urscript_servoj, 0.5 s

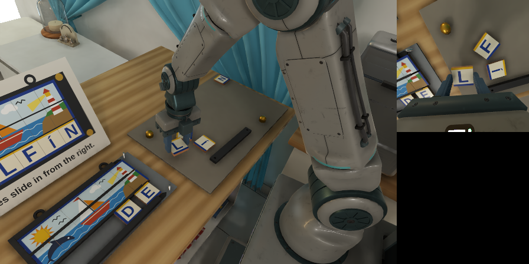R joints -19 26 -32 125 24 34 -5, 454 -63 59, 0 -1 -100, -44 -90 1, 49. Torso joints 474. Camera 189 395 626, 29 -66 -70, -87 -48 9
servoj([-0.3251, 0.4543, -0.5631, 2.1897, 0.4173, 0.5970, -0.0827])
rq_move(142)
set_torso([0.474])

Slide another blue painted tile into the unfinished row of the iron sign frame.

servoj([-0.3964, 0.4292, -0.4774, 2.2737, 0.3947, 0.5158, -0.2582])
rq_move(165)
